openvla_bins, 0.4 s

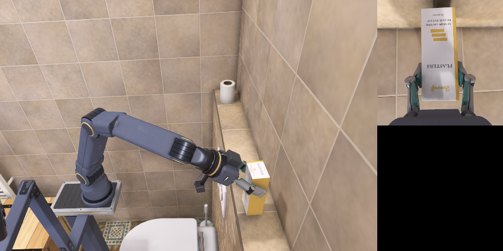R 180 149 665, 84 40 36, -7 -60 80, 58. Camera 657, -5 -80 -60

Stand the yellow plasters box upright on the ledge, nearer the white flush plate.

138 111 159 128 136 135 145
